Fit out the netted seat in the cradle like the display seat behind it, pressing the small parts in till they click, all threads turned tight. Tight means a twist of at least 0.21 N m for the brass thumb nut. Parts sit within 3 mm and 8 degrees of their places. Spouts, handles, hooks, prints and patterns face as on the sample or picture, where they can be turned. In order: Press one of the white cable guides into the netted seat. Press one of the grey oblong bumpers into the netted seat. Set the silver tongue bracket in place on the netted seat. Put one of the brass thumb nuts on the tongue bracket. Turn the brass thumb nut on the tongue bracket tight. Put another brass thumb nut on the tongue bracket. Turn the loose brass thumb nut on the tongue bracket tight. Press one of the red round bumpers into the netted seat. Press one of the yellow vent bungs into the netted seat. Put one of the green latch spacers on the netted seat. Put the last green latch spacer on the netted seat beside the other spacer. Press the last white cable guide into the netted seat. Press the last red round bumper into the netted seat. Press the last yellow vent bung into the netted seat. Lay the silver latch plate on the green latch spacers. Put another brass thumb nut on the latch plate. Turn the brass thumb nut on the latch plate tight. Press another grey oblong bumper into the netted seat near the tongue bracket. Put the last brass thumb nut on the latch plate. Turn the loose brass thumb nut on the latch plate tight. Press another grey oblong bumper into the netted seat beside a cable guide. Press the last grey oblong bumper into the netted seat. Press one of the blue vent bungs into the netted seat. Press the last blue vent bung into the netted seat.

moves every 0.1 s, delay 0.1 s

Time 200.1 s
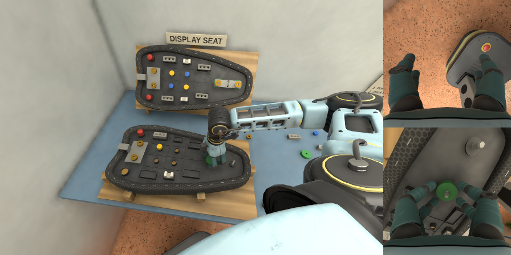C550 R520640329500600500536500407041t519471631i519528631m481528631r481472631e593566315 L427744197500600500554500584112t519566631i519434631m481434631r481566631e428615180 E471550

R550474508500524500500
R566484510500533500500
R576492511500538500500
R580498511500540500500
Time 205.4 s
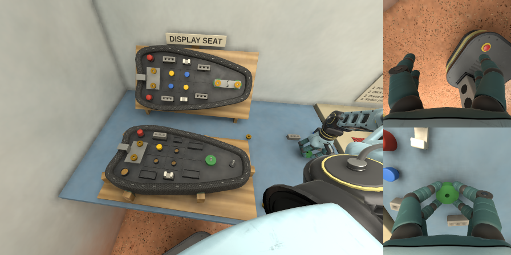C550 R636663348500600500401500513016t519485629i519517630m481518630r481483630e608558297 L426744197500600500554500584112t519566631i519434631m481434631r481566631e428615180 E471550

R442468516500469500500
R429473519500462500500
R424476519500459500500
R421477514500458500500
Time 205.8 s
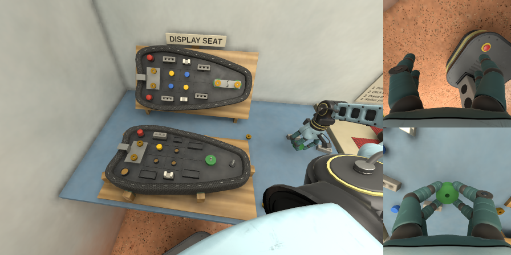C550 R617651353500600499402500478016t519485629i519517630m481518630r481483630e611553291 L426744197500600500554500584112t519566631i519434631m481434631r481566631e428615180 E471550

R420478507500458500500
R419478498501458501500
R420478489500457501500
R422478479500457501500t499516493i500473486r500528485
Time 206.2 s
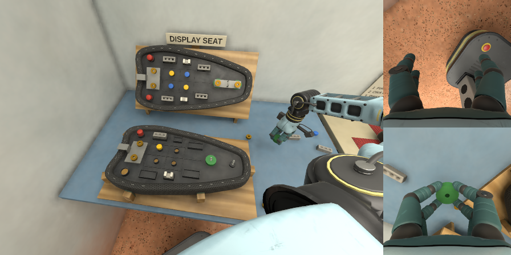C550 R594645356501600500420500440016t519485629i519517630m481518630r481483630e611552291 L427744197500600500554500584112t519566631i519434631m481434631r481566631e428615180 E471550

R424478470500457501500
R428478462500458501500e501502499
R431478457499458501500
R434478452499458501500
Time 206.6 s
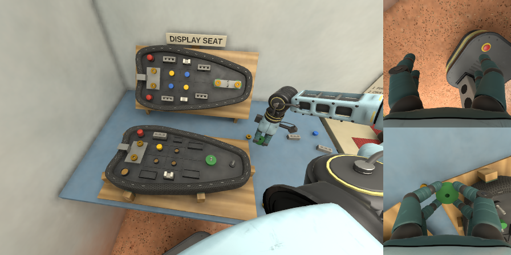C550 R567637346501600501462501407016t519485629i519517630m481518630r481483630e611552292 L427744197500600500554500584112t519566631i519434631m481434631r481566631e428615180 E471550

R437480450499458500500
R445483453499463500500
R454488460499469501500
R469501471499479501500
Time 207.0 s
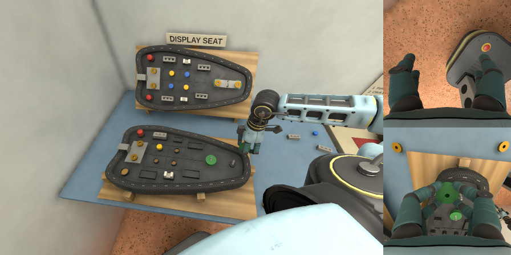C550 R547631332501600501506501400016t519485629i519517630m481518630r481483630e609553295 L427744197500600500554500584112t519566631i519434631m481434631r481566631e428615180 E471550

R481513482499488501500
R491518491
R496516496
R499511498
